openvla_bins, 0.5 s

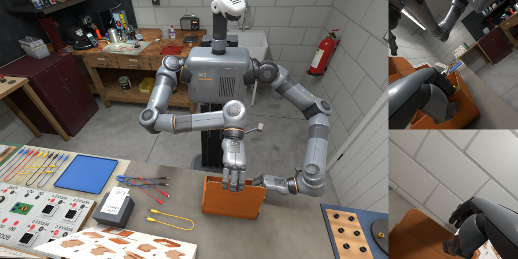R 131 167 593, -1 91 42, -14 42 -90, 36, tips 17 20 123, 26 73 125, 6 73 124, -15 73 121. L 273 257 819, -45 56 69, 87 45 20, 4, tips 17 -38 121, 24 -58 125, 6 -58 125, -14 -59 121. Base. Camera 831, -4 -71 -70

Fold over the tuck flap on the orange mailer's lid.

128 141 142 128 128 128 96 128 128 128 128 128 128 128 128 128 128 128 128 128 128 128 128 128 128 0 128 129 129 128 128 128 128 128 128 128 129 127 128 128 128
